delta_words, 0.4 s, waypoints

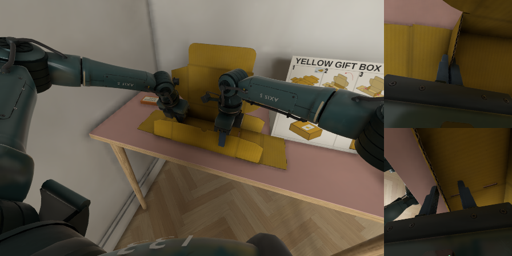R 112 386 392, 2 100 2, 44 -3 90, 39. L -51 403 528, 18 91 37, 89 0 -45, 2. Base. Head 24 41. Camera 436, 0 65 76, 100 0 0

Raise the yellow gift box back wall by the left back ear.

R right 6 down 20 away 11 tipaway 5 tipright 2 close 1 L left 1 down 12 near 1 tipnear 2 tipleft 1 close 2 B500500500
